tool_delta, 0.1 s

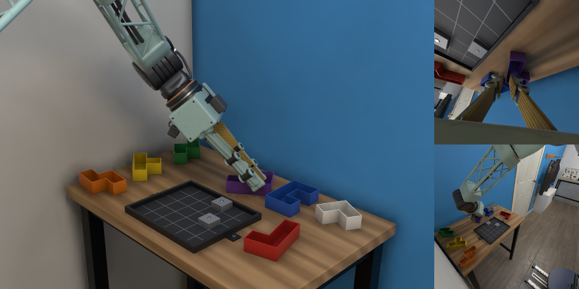R 85 561 1184, 64 76 -12, 18 0 98, 19. Camera 607, 0 37 93, 100 0 0

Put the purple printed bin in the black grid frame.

R500500500500500500481
